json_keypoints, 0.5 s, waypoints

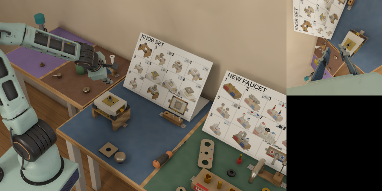R 507 1 1053, 61 5 -79, -68 -48 -56, 34. Base. Camera -475 -615 1963, 68 31 -66, 42 -91 1
{"arm": {"points": [433.4, -5.3, 1147.5, 525.3, 13.5, 1068.0, 488.6, -12.2, 1037.8]}, "base": [0.0, 0.0, 0.000]}

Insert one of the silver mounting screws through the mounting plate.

{"arm": {"points": [445.5, -31.6, 1173.0, 536.4, 5.2, 1098.8, 511.7, -32.7, 1069.4]}}
